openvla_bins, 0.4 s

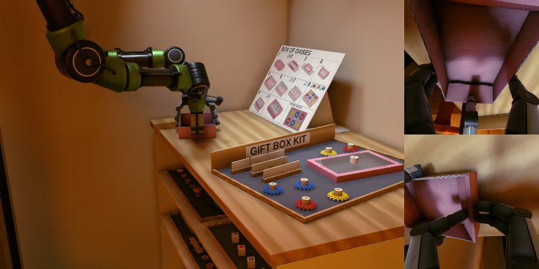R -16 -13 1423, 2 84 54, 2 54 -84, 9, tips 0 -13 129, 12 13 131, -12 13 131. L -22 -45 1503, 4 100 0, 100 -4 1, 121, tips 0 74 145, 12 -63 146, -12 -64 147. Base. Camera 413, -3 -96 -28

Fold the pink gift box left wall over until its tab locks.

128 137 128 88 129 127 15 128 128 128 128 128 128 128 128 128 128 128 128 128 128 128 214 128 128 128 128 128 128 128 128 128 128 128 128
